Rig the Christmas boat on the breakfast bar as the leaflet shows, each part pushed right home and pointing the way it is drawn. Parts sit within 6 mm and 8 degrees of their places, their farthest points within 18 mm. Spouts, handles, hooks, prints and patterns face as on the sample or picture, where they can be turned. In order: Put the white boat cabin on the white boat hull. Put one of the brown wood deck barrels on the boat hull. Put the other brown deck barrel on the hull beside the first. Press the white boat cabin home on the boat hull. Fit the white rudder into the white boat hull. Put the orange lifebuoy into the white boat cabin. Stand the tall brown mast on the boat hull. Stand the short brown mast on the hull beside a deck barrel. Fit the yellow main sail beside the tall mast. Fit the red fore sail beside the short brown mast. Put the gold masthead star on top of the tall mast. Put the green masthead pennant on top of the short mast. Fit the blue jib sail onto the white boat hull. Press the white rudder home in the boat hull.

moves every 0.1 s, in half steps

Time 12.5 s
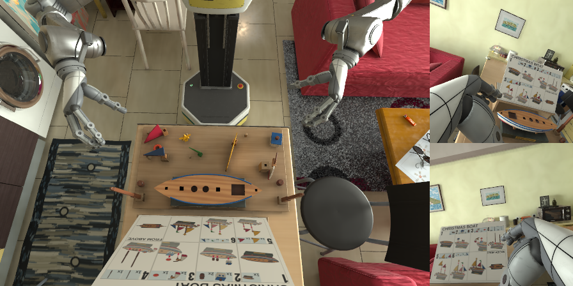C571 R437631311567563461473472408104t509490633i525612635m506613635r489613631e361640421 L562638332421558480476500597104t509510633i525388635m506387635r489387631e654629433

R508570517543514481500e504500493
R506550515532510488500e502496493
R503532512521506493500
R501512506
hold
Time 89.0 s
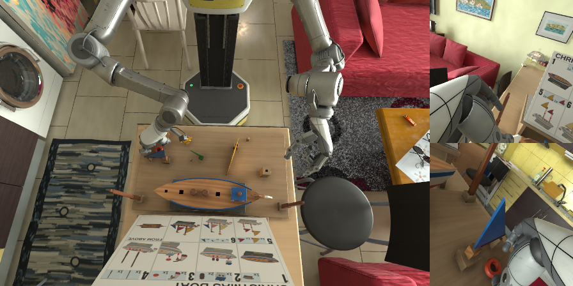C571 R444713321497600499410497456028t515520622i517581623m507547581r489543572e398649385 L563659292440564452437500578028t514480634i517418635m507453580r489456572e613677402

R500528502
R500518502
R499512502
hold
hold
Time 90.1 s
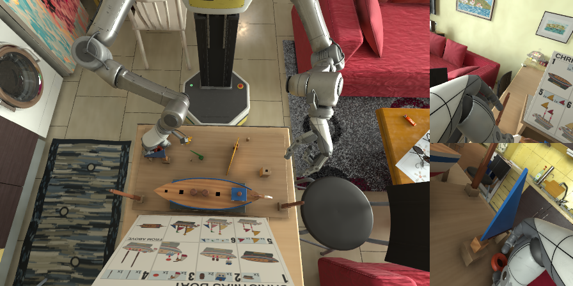C571 R444718321497600499410497456020t516526622i517576623m507547581r489543572e399652386 L563659292440564452437500578028t514480634i517418635m507453580r489456572e613677402

Rt501504500
Rt500501500i500499500
Rt500503499i500497499m500500498r500500498
Rt500504499i500495498m500500496r500500497
Rt500505499r500500497
Rt500505499i501495499m500500497r500500497
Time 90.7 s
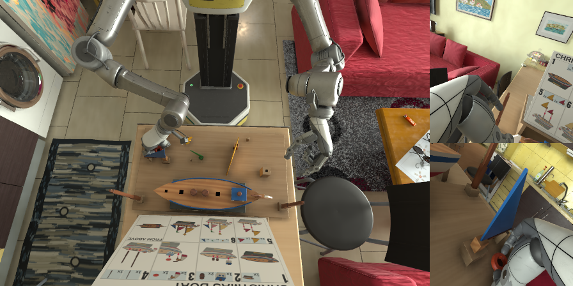C571 R444718321497600499410497456017t516527622i517573623m507547577r489543569e399652386 L563659292440564452437500578028t514480634i517418635m507453580r489456572e613677402

Rt500505499m500500497r500500497
Rt500505499m500500497r500500497
Rt500505499m500500497r500500497
Rt500505499m500500497r500501497
R500496502
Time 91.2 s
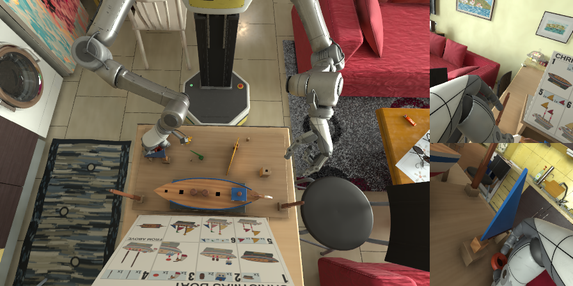C571 R444718321497600499410497456016t516528622i518573624m507547572r489544564e399652386 L563659292440564452437500578028t514480634i517418635m507453580r489456572e613677402

R500494502t500505499m500501497r500501498
R500484502
R499470502e497482495
R500448502e496470491 Le503494497
R502426501e494446485
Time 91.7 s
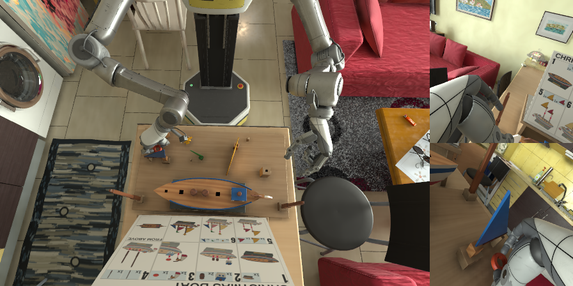C571 R444712321497600499410497456017t516528622i518573624m507548569r489545562e397648385 L563659292440564452437500578028t514480634i517418635m507453580r489456572e613676402

R504410499500498500500e491410480
R505398497500494500500e494384477
R509392496500488500500e498384482
R511390495502482500500e496410493
R515392492502478500500e495430497
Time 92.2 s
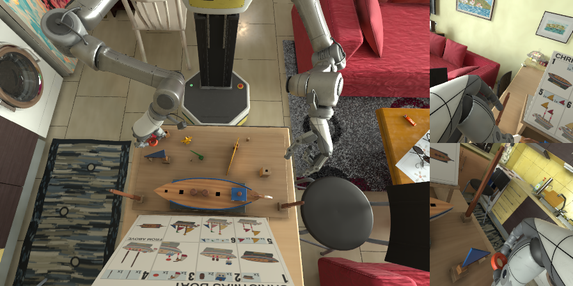C571 R446686320497600498414497449017t516528622i518573624m507548569r489545562e395622381 L563659292440564452437500578028t514480634i517418635m507453580r489456572e614676402

R520392489500476500500e498436500
R525396486500474500500
R530396480502474500500
R537402476500476500500
R545406475500476500500
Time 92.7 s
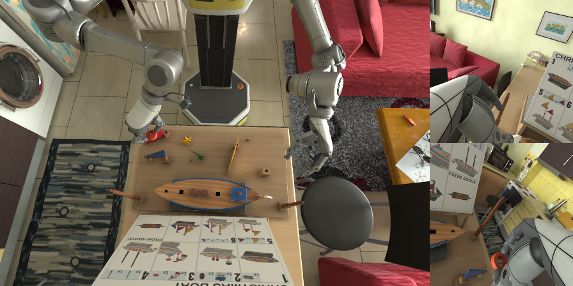C571 R452661315498600498427497432017t516528622i518573624m507548569r489545562e396607381 L563659292440564452437500578028t514480634i517418635m507453580r489456572e614676401

R556416470500476500500e543458481
R565424461500474500500e551458479
R572440458500474500500
R579458454498476499500
R584476448498476499500
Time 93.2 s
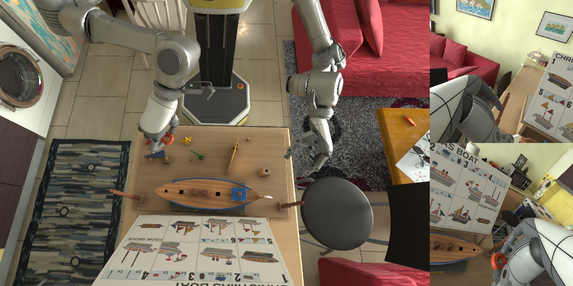C571 R469642305498600499444498417017t516528622i518573624m507548569r489545562e410598375 L563659292440564452437500578028t514480634i517418635m507453580r489456572e614676402

R588494448498476499500
R588510448498474499500
R587524450498474499500e583520476
R583538451498476499500e582526480
R579548454498476499500e577536485
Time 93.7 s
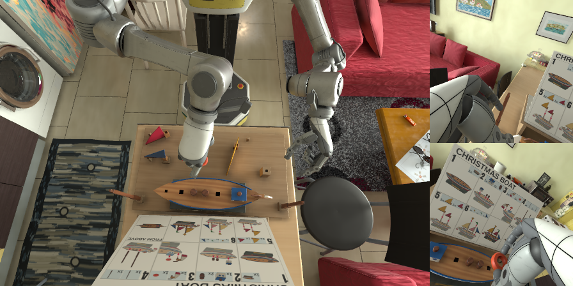C571 R495644289499600498467498406017t516528622i518573624m507548569r489545562e432601369 L563659292440564452437500578028t514480634i517418635m507453580r489456572e614676402

R574560457498474499500e577544485
R570566458496474499500
R565572461496478499500
R561578464498480499500
R554580468498486499500
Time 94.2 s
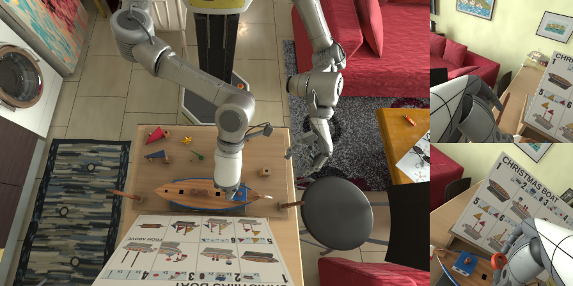C571 R514661278499600498488498401017t516528622i518573624m507548569r489545562e452612367 L563659292440564452437500578028t514480634i517418635m507453580r489456572e614676402

R543578475498492499500
R531570484
R517558492
R506542499
R499528502498500499500
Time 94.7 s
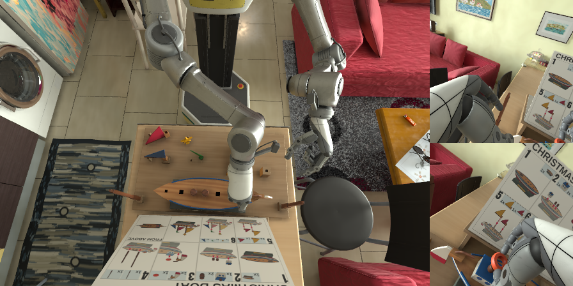C571 R523678273499600498492498400017t516528622i518573624m507548569r489545562e467624369 L563659292440564452437500578028t514480634i517418635m507453580r489456572e614676402

R497512503
R497504505
hold
hold
hold
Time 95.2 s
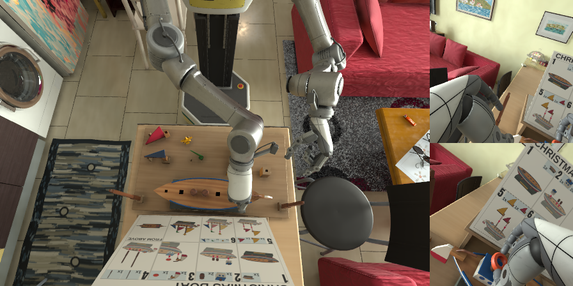C571 R523680272500600497492497400017t516528622i518573624m507548569r489545562e467625369 L563659292440564452437500578028t514480634i517418635m507453580r489456572e614676402

hold
hold
R494498508
hold
hold
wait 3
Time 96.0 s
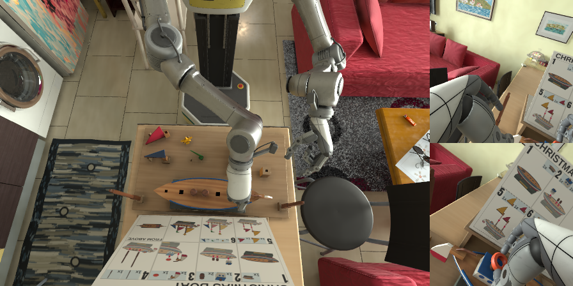C571 R522680273500600497492497400017t516528622i518573624m507548569r489545562e466625369 L563659292440564452437500578028t514480634i517418635m507453580r489456572e614676402

R495500505502500500500
R495504505504500501500
R495508505
R499510506
R497510505
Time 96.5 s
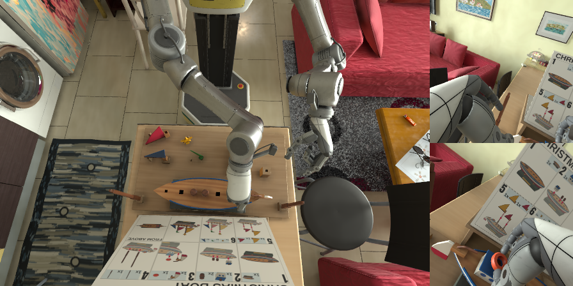C571 R522682273499600499492499400017t516528622i518573624m507548569r489545562e467626370 L563659292440564452437500578028t514480634i517418635m507453580r489456572e614676402

R495510505
R495508505
hold
hold
hold
R497500505
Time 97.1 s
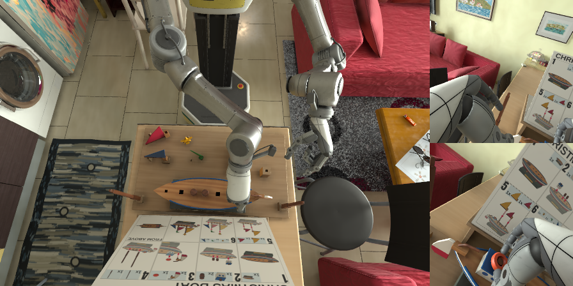C571 R522684273499600499492499400017t516528622i518573624m507548569r489545562e468627370 L563659292440564452437500578028t514480634i517418635m507453580r489456572e614676402

R497504505
R497508505
R497510505
R497510505
R497510505
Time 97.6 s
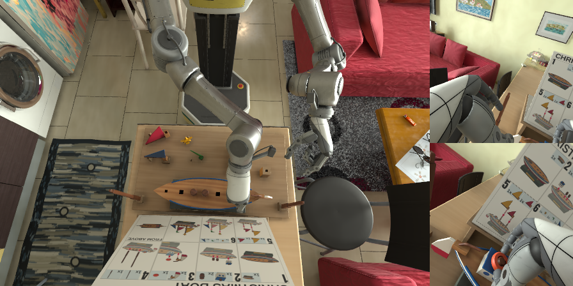C571 R522685273499600499492499400017t516528622i518573623m507548569r489545562e469628370 L563659293440564452437500578028t514480634i517418635m507453580r489456572e614676402

R497510505
hold
hold
R496506507t500502500i500498500
R496500507t500501500i500500501e506496499
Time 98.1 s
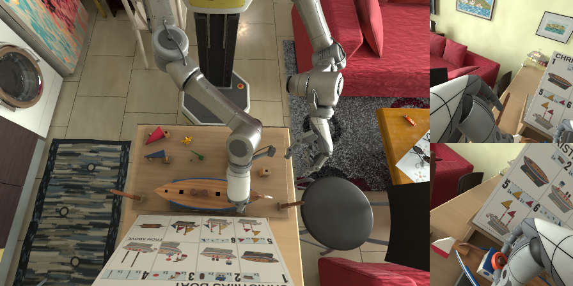C571 R522686273499600499492499400017t516527621i518573623m507548569r489545562e469629370 L563659292440564452437500578028t514480634i517418635m507453580r489456572e613676402

R496498507t500499500i500501500
R496496507t500499500
R496496507t500499500i500501500
Rt500499500i500501500
R498492507t499495500i499505500m500500501
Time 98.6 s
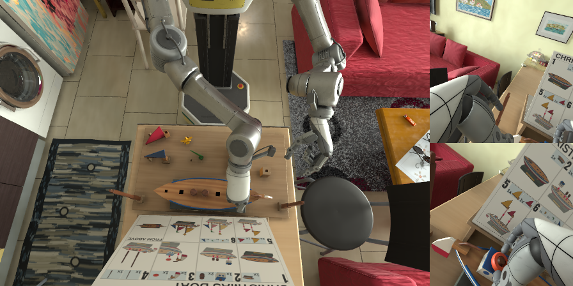C571 R522685273499600499492499400020t516525622i518575623m507548569r489545562e468627370 L563659292440564452437500578028t514480634i517418635m507453580r489456572e614676402

R498484507t499494500i499506500m500499505r500499504
R497472505i499505500m500500506r500499506
R495460505m500500506r500499506
R498444507m500499505r500500505
R498432507m500499504
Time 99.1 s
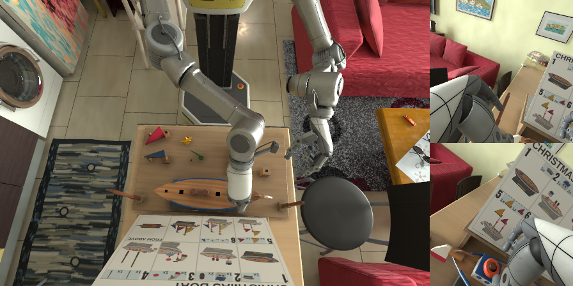C571 R522675273499600499492499400028t515520622i517581623m507547578r489544570e466623369 L563659292440564452437500578028t514480634i517418635m507453580r489456572e614676402

R497424505t500500501r500500502
R497424505
R497440505m500500501
R498462507e517476504 Le497500497
R495482505
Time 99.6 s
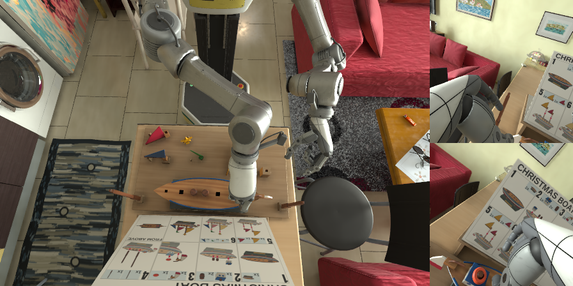C571 R522661273499600499492499400028t515520622i517581623m507547580r489543571e466614369 L563659292440564452437500578028t514480634i517418635m507453580r489456572e614676402

hold
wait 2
Ri500502502
Rt499495506i499508508
Rt497485511i499519512
Rt495475510i500525508
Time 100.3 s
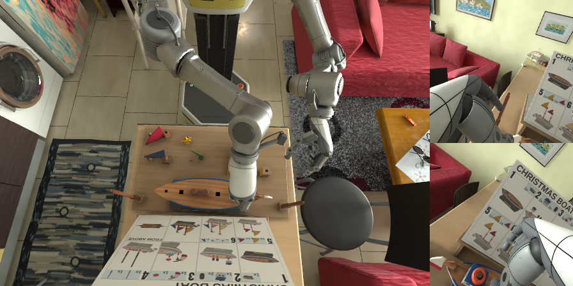C571 R522661273499600499492499400035t514516627i516588630m507547580r489543571e466613369 L563659292440564452437500578028t514480634i517418635m507453580r489456572e614676402

Rt496479504i501519502
Ri501509499
Rt499494498
hold
hold
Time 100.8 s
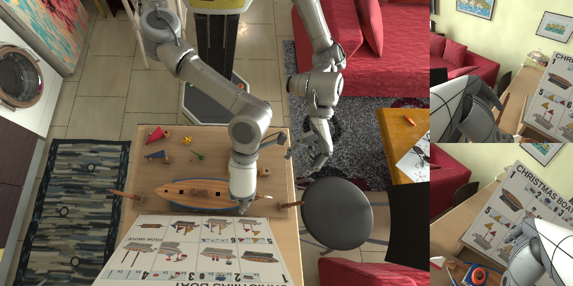C571 R522661273499600499492499400072t509491633i516611635m507547580r489543571e466613369 L563659292440564452437500578028t514480634i517418635m507453580r489456572e614676402

R486492512500500498500t501506501i500496501
R474486521501500494500t501510501i500493501
R447482536500502490500t502511501i500491500
R424478552499502486500t502510500i500495499
R405478558498502482500t502510500i500496498
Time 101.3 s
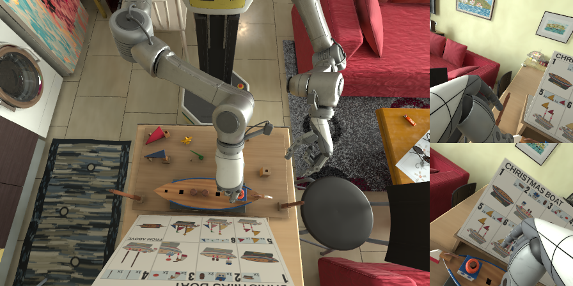C571 R513658279505600498490498400054t511503634i516599636m507547580r489543571e444611367 L563659292440564452437500578028t514480634i517418635m507453580r489456572e614676402

R399482560499500480500t502510500i500495499e350506516
R397488558500500482500t502511500i500492500e357504529
R396490554500500482500t502511500i500491500
R391492549502502481500t502510500i500490500
R387492544502502481500i500490500
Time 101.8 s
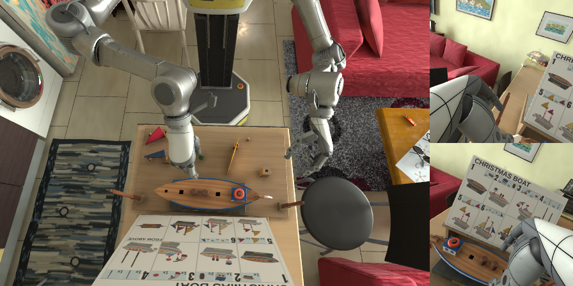C571 R489655292520598495489497401034t513518634i516589635m507547580r489543571e405613376 L563659292440564452437500578028t514480634i517418635m507453580r489456572e614676402

R388496538500502482500t500500501i500495500e388510563
R384498532500500482500t500499500i500495500
R383498527500500482500t500501500
R383500518500502482500i500497500
R387504509498502482500t500507499i500493499m500500497r500500497
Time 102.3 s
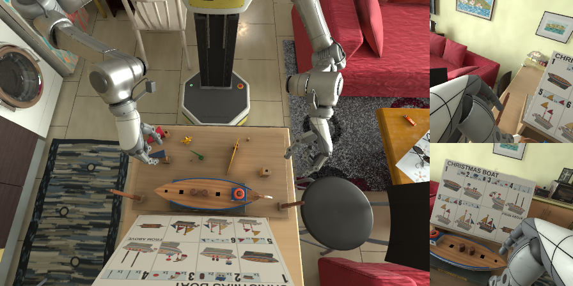C571 R457654300538592493487498401025t514522634i517579635m507547580r489543571e378616394 L563659292440564452437500578028t514480634i517418635m507453580r489456572e614676402

R386508499498502482500t500499500i500499500m500501500r500500501e445502561
R389512486497502480500t500499500m500500501r500500501e459504549
R392516473497502480500e475506533
R401526456498502482500
R414538443498502482500
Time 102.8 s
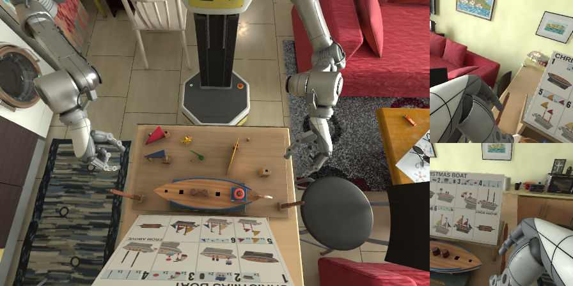C571 R431657296552585491486498401024t514523634i517578635m507547580r489543571e367617407 L563659292440564452437500578028t514480634i517418635m507453580r489456572e614676402

R438548431498502482500
R458560428498504482500
R483570432496504484500
R504576441496502484500
R521570460497502486500
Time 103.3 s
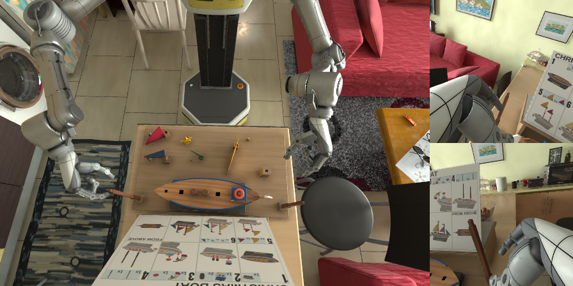C571 R419672278565575488484499401024t514523634i517578635m507547580r489543571e377631396 L562659292440564452437500578028t514480634i517418635m507453580r489456572e614676402

R527558477498502490500
R522538490499502494500
R516522498
hold
R505500503
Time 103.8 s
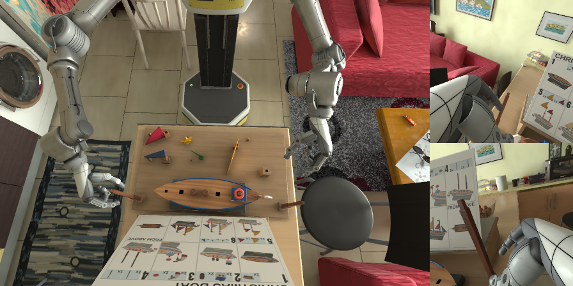C571 R423684272571570487483499401024t514523634i517578635m507547580r489543571e383639393 L563659292440564452437500578028t514480634i517418635m507453580r489456572e614676402

hold
hold
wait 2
R504496501
R508496500
hold
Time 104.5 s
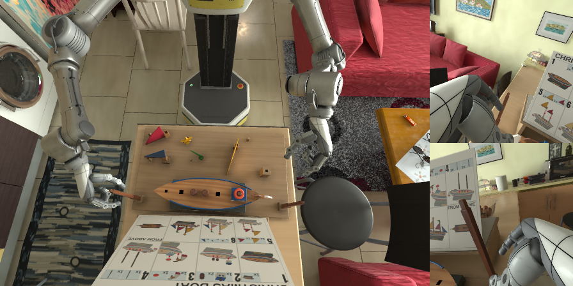C571 R424684272570570487483499402024t514523634i517578635m507547580r489543571e383639392 L563659292440564452437500578028t514480634i517418635m507453580r489456572e614676402

hold
hold
R505504503t500502500i499497500
R509512504500500498500t501504500i500495500
R515522502t501504500i500495500
R518526500t501504500i500494500
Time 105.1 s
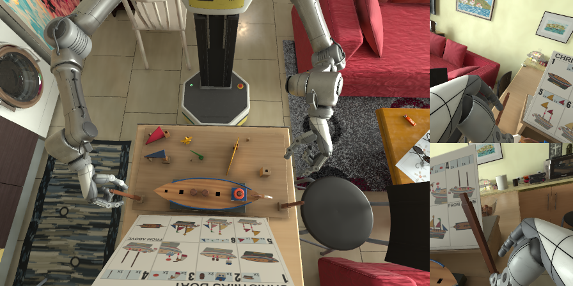C571 R426687272571569487483499401018t515526634i516574636m507547580r489543571e384641392 L563659292440564452437500578028t514480634i517418635m507453580r489456572e614676402

R520526499t501503500i500495500e523512486
R517524502t500503500i500494500
R511514502t500503500i500494500
R507510502t500503500i500494500
R505502503t501504500i501494500
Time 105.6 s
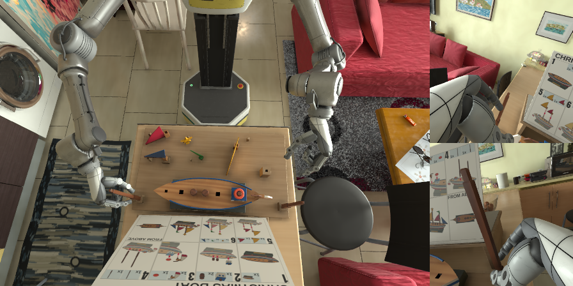C571 R429692271571569487483499401009t515531634i517565636m507547580r489543571e387643390 L563659292440564452437500578028t514480634i517418635m507453580r489456572e614676402

Rt501504500i501494500
R503498503500498500500t501504500i501494500
Rt501504500i501494499
Rt500504500i500495499
R499496504t500506498i501492497
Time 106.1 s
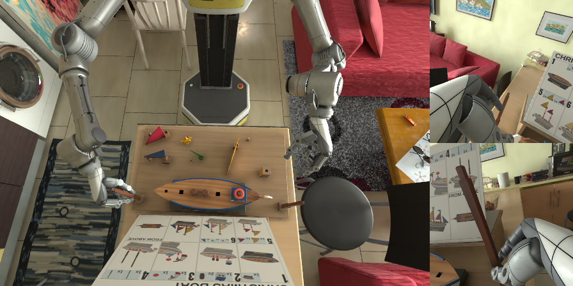C571 R430693271571569487484499401001t516535634i518558636m507547580r489543571e388643390 L563659292440564452437500578028t514480634i517418635m507453580r489456572e614676402

Rt502522492i504477490m500500497r500500497
Rt504535483i507465479
Rt505539480i508462476m500500496r500500497
Rt505539481i508462476m500500497r500500497
Rt505538481m500500497r500500497
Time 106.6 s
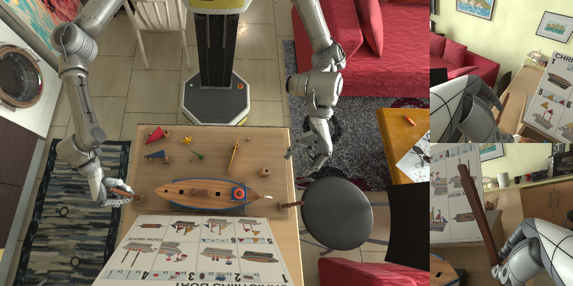C571 R429693271571569487484499401000t516537633i518556635m507547576r489544568e388643390 L563659292440564452437500578028t514480634i517418635m507453580r489456572e614676402

R501490504t505538481m500500497r500500497
R501484504t505538480m500500497r500501497
R501474504t505538481m500500497r500501497
R503466503t504538481m500500497r500501497
R503460503t504538481m500500497
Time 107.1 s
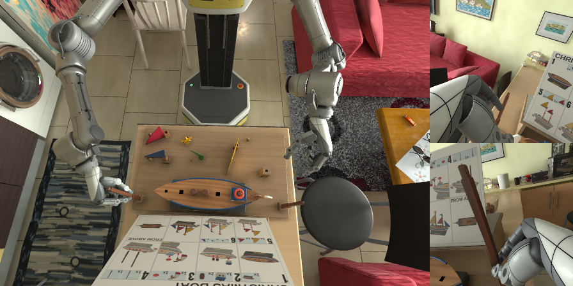C571 R429689271571569487484499401000t516537633i518556635m507547571r489545563e386641390 L563659292440564452437500578028t514480634i517418635m507453580r489456572e614676402

R503456503t504538481m500501497r500501498
R512444505t504538481
R522434505t504538481m500501499r499502499
R541424506t504538481e500454490
R562422508500498500500t504538481
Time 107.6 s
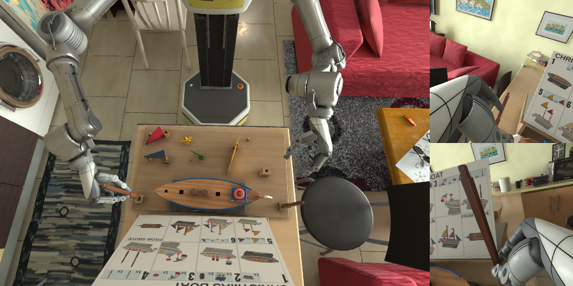C571 R433676271571569487484499401000t516537633i518556635m507548568r489547560e384632390 L563659292440564452437500578028t514480634i517418635m507453580r489456572e614676402

R578426508t504538481
R588436507t504538481
R596446505t504538481
R602456506500498500500t504538481
R604468505t504538481
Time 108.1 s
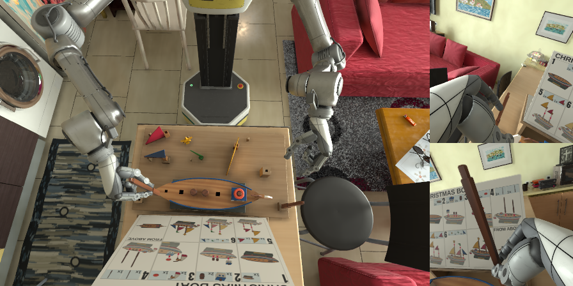C571 R457658272571570488485499401000t516537633i518556635m507548568r488547560e388625386 L563659292440564452437500578028t514480634i517418635m507453580r489456572e614676402

R608474504t504538481e551496465
R609484506500498498500t504538481
R609490506t504538481
R606500505t504538481
R604512503t504538481
